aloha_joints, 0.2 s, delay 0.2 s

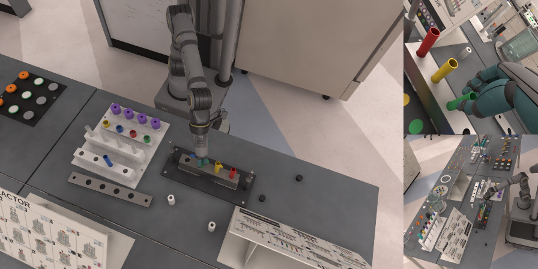R joints -20 3 15 102 -13 42 22, 442 250 123, -4 0 -100, 94 34 -3, 9, tips 14 31 105, 19 53 104, 3 53 103. Torso joints 377. Base. Camera 830 388 990, -47 -17 -86, -38 93 2
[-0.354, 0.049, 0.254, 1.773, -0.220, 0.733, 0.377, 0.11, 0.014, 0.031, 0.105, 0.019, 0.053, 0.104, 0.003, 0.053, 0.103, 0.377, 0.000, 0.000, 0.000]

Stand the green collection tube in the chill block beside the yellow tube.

[-0.351, 0.044, 0.253, 1.728, -0.204, 0.781, 0.357, 0.19, 0.014, 0.029, 0.105, 0.019, 0.057, 0.104, 0.003, 0.057, 0.103, 0.377, 0.000, 0.000, 0.000]
